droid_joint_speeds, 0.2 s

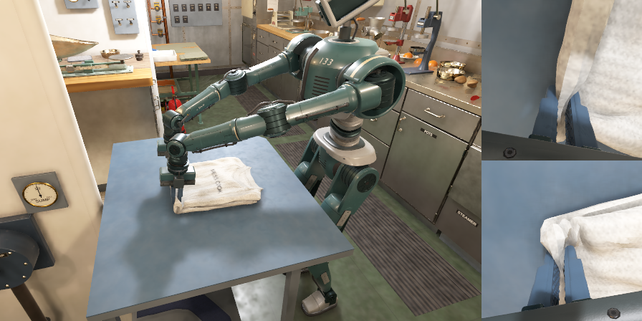R joints 76 0 -98 26 -94 66 -62, 646 -94 854, 15 0 -99, -99 -1 -15, 7. L joints 79 0 -114 27 -77 62 119, 646 99 853, 15 -1 -99, -99 -1 -15, 9. Torso joints 446. Base. Camera 652 917 1490, -24 -82 -52, -96 28 0

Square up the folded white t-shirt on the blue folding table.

[0.06, 0.27, -0.09, 0.59, -0.13, -0.10, 0.38, 0.81, 0.13, 0.20, -0.12, 0.54, -0.15, -0.19, 0.39, 0.64, 0.000, 0.000, 0.000, 0.00]
